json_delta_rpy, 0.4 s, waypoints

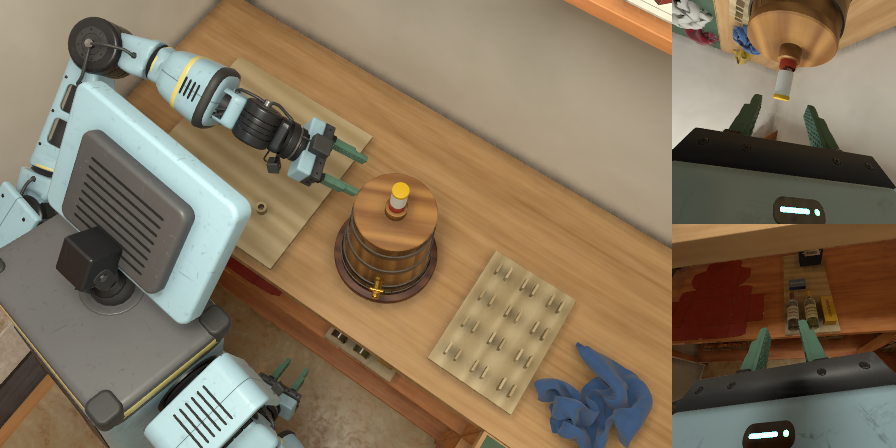R 196 -214 801, 82 20 -53, 28 -96 8, 40. L 496 -100 1259, 44 -75 -49, 86 50 0, 60. Base. Camera 108 -437 2292, 26 26 -93, 71 -70 0

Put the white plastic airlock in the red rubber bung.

{"done": true}
